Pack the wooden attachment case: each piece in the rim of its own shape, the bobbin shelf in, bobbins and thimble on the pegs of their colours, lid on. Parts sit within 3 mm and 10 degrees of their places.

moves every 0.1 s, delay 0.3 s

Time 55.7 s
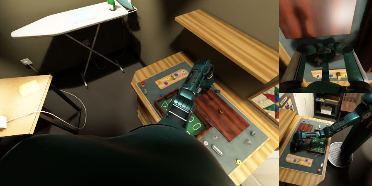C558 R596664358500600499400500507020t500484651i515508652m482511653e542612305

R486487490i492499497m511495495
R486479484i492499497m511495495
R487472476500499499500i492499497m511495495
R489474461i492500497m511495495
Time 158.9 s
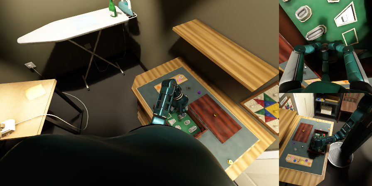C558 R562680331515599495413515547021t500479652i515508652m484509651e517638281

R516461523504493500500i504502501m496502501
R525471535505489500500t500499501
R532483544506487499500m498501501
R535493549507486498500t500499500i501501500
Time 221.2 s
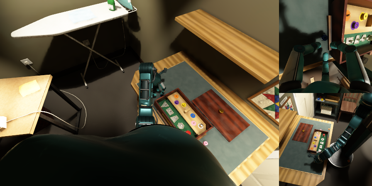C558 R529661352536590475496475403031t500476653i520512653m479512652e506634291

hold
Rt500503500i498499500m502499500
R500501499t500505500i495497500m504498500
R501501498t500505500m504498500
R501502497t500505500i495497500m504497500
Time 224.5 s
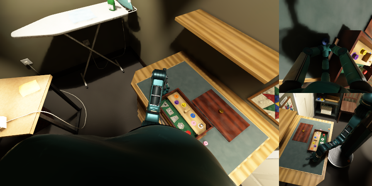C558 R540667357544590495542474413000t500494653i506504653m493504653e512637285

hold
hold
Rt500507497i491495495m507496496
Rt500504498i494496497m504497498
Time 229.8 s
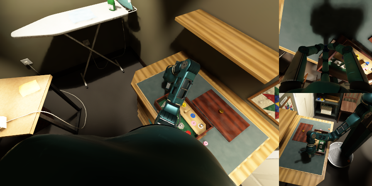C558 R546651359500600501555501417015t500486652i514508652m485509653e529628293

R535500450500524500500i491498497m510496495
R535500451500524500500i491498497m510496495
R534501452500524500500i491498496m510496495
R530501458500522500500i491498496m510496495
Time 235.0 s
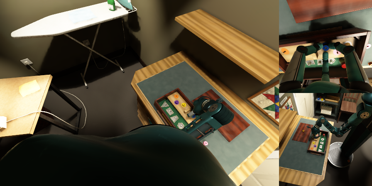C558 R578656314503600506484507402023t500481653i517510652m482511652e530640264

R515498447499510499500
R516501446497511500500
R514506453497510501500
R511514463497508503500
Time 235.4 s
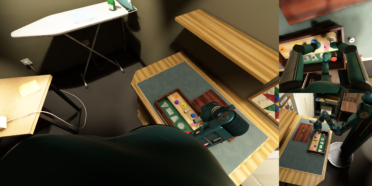C558 R583649300505600507475508403032t500475653i521512652m479512652e533640260

R507527478497505504500
R504535490497503503500
R501529497
R500517499499500500500
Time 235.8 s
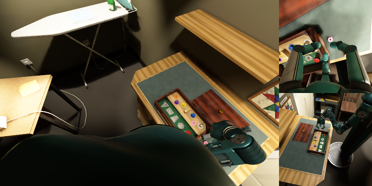C558 R589652280503600503461504408032t500475653i521512652m479512652e533641253

R500508500
hold
hold
hold
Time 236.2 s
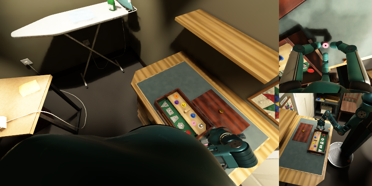C558 R589664277500600500459500409032t500475653i521512652m479512652e528642251

hold
R500502500t500502500i499499500m501500500
R501504500t500505498i495497498m505497498
R501506500t500502500i498499500m501499500
R500507500t500502499i498499499m502499499
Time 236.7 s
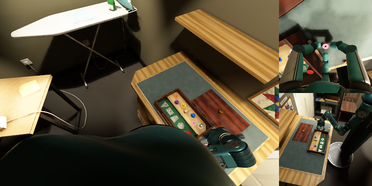C558 R590664277500600500459500409032t500475653i521512652m479512652e527643251

R499507500t500504499i495497498m505497498
R499504500t500501500i499500500m500500501
R500502500t500502499i497498499m503498499
Rt500497501i503502502m498501502
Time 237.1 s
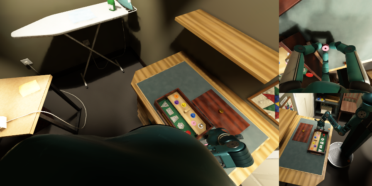C558 R590667277500600500459500409025t500479652i518510651m481511651e526643251

Rm498501501
hold
Rt500501501i499499501m502499501
Rt500504500i496498500m504498500
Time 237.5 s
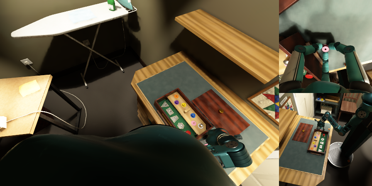C558 R590668277500600500459500409023t500480652i517510652m483510652e526643251

Rt500505500i495497500m504497500
Rt500505500i495497500m505497500
Rt500505500i495497500m504497500
R500499500t500502499i497498498m503498498
R500499500t500505497i493496495m507496495
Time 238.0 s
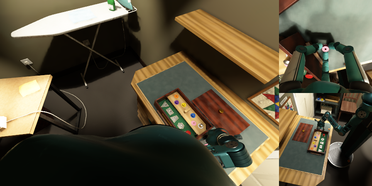C558 R590668277500600500459500409019t500482652i515509653m485509653e526643251

R500498500t500506496i491495494m509495494
R500496500m508495496
R500495500
R500496500500501501500
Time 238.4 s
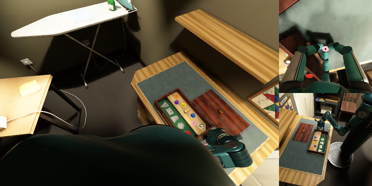C558 R590668277500600500459500409016t500483653i514508653m486508652e526643251

hold
hold
hold
R500494501
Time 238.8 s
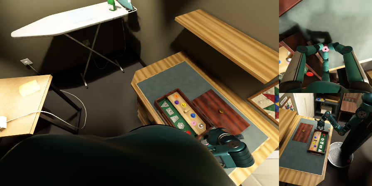C558 R590666277500600500459500409015t500484652i514508652m486508652e527643251

R499486502500499499500
R495469509500500498500
R490456518501500497500
R484457532503500495500
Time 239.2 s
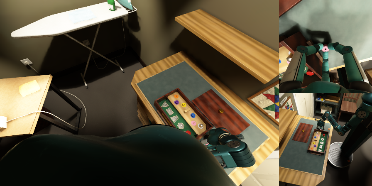C558 R590665277500600500458500409015t500484652i514508652m486508652e528642251

R478468544504500495500
R477482546502500499500
R480496541499500503500
R487512528498500505500
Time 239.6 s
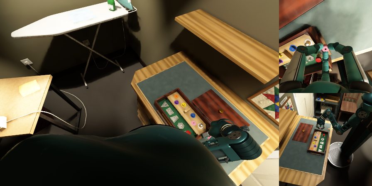C558 R586649285505600502459504409015t500484652i514508652m486508652e532641255

R494523514497499505500
R498523504498500504500
R499516501
R500509500
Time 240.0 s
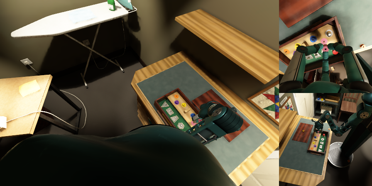C558 R577647301503600502459503409015t500484652i514508652m486508652e531640263

hold
hold
hold
hold
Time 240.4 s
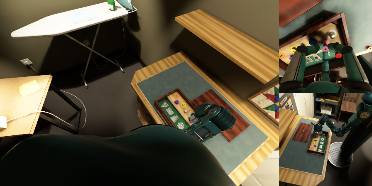C558 R577654303500600500458500409015t500484652i514508652m486508652e528641262

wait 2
R499502499
R499503498
R499504499
R500505500
R500507500
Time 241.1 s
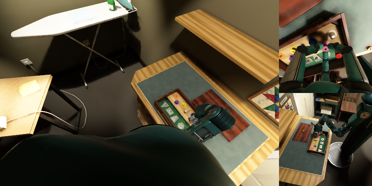C558 R577655303500600500459500409015t500484652i514508652m486508652e528641261

R500509500
R500508500
R500506500
hold
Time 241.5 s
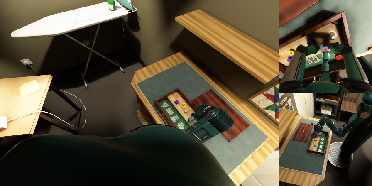C558 R576657302500600500459500409015t500484652i514508652m486508652e526642260

hold
hold
R500501500t500503499i496497498m504498498
Rt500499500i499500500m501500500
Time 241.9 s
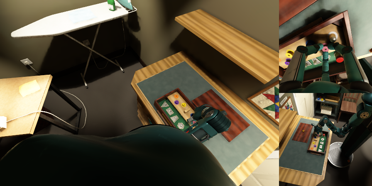C558 R577659302500600500458500409015t500484652i514508652m486508652e525642260

Ri501500500m499500500
R500500500t500499500i502501500m498501500
R500497500t500498500i502501500m498501500
R500492499t500497500i503501500m497502500
R502480495t500496500i504502500m496502500
R506471487501500498500
R512475473504502492500
R517486459506505488500t500499500
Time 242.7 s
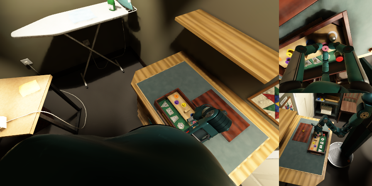C558 R576658302500600500458500409021t500481652i516509652m484509652e525642260

R517499451504508491500i501501500
R515508449501509496500
R508515450499510499500
R499519451498511502500m499500500
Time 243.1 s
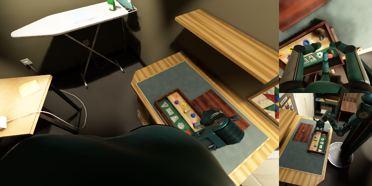C558 R581648291510599505456509411028t500478652i519511652m481511652e527642256

R486521455497510506500
R476522460497507509500
R472521468497504509500
R474518476498502507500
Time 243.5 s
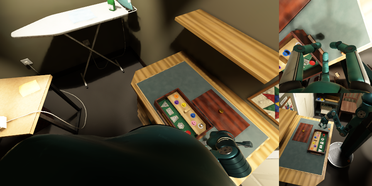C558 R585654270513599504443511418029t500477652i520512652m481511652e520644249

R482512486499501505500
R490507493
hold
hold
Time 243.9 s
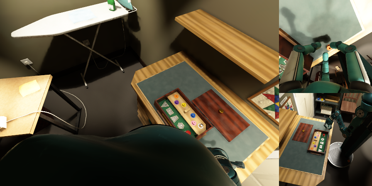C558 R574662255502600501437502422029t500477652i520512652m480512652e510645247

R500500500
hold
hold
R500502500t500501500i498499499m502499499
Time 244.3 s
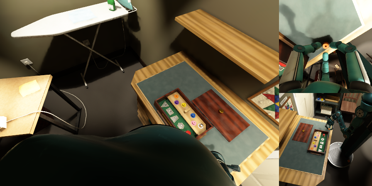C558 R572664253500600500436500423029t500477652i520512652m480512652e508646247

R500504500499500500500t500505498i493496497m506496497
R500507500t500501500i498499500m502499500
R500508500t500503499i496498499m504498499
R500506500t500497501i503502501m497502501
R500504500t500498501i503502501m498501501
hold
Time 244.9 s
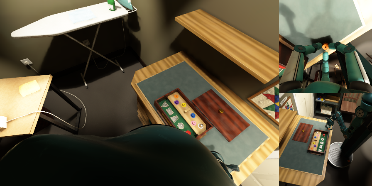C558 R572666253500600499436499423021t500480651i516509651m484509651e507646247

Ri501501501m499501501
hold
hold
R500501500t500505500i496498500m504498500
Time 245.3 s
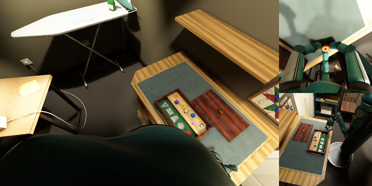C558 R572668253500600499436499423027t500478652i519511652m481511652e506646247

hold
Rt500505500i496497500m504498500
R500500500t500505500i496497500m505497500
R500499500t500505500i496497500
Rt500501499i498499499m502499499
R501497500t500504497i494497496m506497496
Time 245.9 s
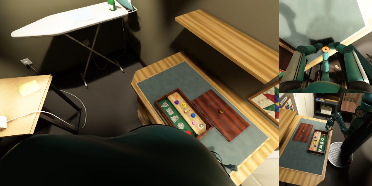C558 R572668253500600499436499423018t500483652i515509653m484509653e506646247

R500495500t500506496i491495494m509495494
R500496500i492495495m509495495
R500497500i493496497
Ri493496497m508495496
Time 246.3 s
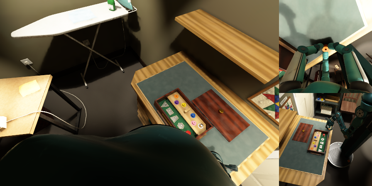C558 R572667253500600499436499423015t500485652i514508652m485508652e506646247

hold
Rt500505498
hold
R500499500500499500500
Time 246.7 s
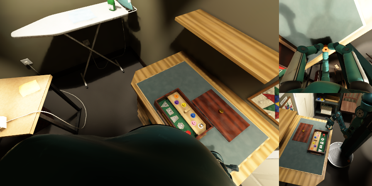C558 R572666253500600499436500423015t500485652i514508652m486508652e507646247

R502495501500499499500
R505487504500498498500
R512472511501496494500
R522460518501494491500
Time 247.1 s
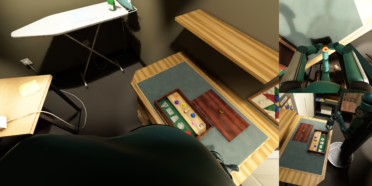C558 R572666253500600499437500422015t500485652i514508652m486508652e507646247

R534461526502493490500
R543468531502492493500
R545482534501492497500
R541493535500492501500
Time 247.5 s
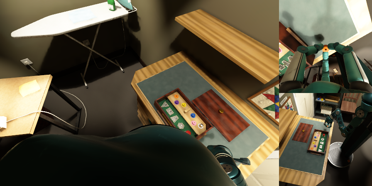C558 R579652259510599501443507418015t500485652i514508652m486508652e516645247

R535498534499493504500
R528500531499493505500
R520500528499494505500
R515500526499495505500
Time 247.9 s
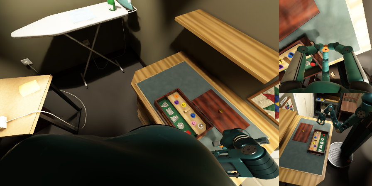C558 R597646274512599503453508412015t500485652i514508652m486508652e536640251

R510500524499495505500
R507501522499495504500
R507500519499496502500
R508500516500497501500
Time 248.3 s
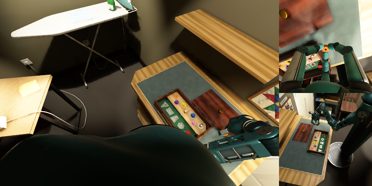C558 R606646286503600501460502408015t500485652i514508652m486508652e548633257

R507500510
R505500505
R502500502
hold
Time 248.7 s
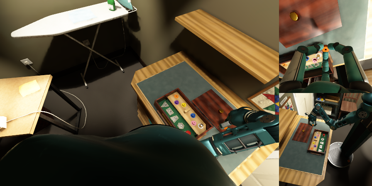C558 R609646294500600500466500406015t500485652i514508652m486508652e553629262

hold
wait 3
R500501500e498498500
Re496495499
Re495493499
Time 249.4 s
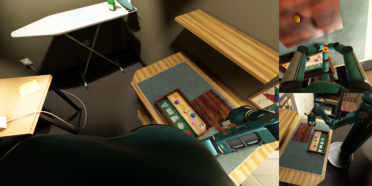C558 R610646295500600500466500406015t500485652i514508652m486508652e554629263

Re494491498
Re493489498
Re492487498
Re491487497
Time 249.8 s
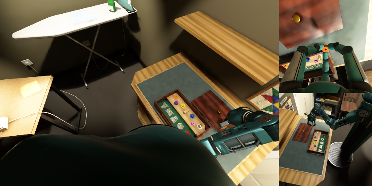C558 R610649295500600500466500406015t500485652i514508652m486508652e552630262

Re491486498
Re492485498
Re492484498
Re492484498
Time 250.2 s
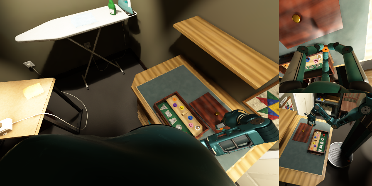C558 R610657295500600500466500406015t500485652i514508652m486508652e549633261

Re493484498
Re494484498
Re494485498
Re495487499
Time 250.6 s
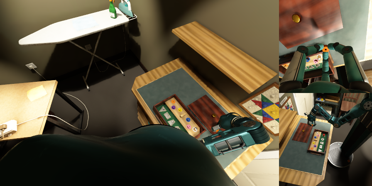C558 R610666295500600500466500406015t500485652i514508652m486508652e546635260

R500499500e497490499
Re498492499
hold
hold
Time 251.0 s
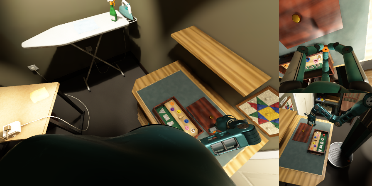C558 R610674295500600500466500406015t500485652i514508652m486508652e543636259

hold
hold
R499499501500497500500
R497499503500493500500
R493499506500485499500
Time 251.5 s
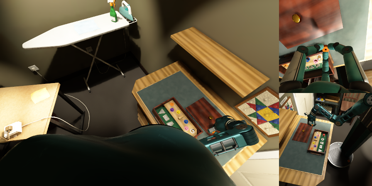C558 R610676295500600500466500406015t500485652i514508652m486508652e543636259

R490500510501476498500
R487500513502468496500
R484500515503463492500
R483500515504462487500
